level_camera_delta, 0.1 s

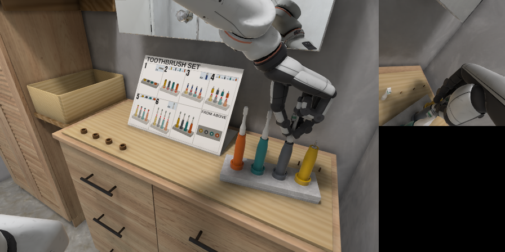R 261 264 461, 11 99 -4, 99 -10 11, 0, tips 22 57 176, 33 76 178, 9 74 177, -14 61 80, -32 59 73. Camera 455, 1 49 87, 100 -2 0

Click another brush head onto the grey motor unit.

R497519498499500502500t500507498i499496499m500496498r500500499l501499501
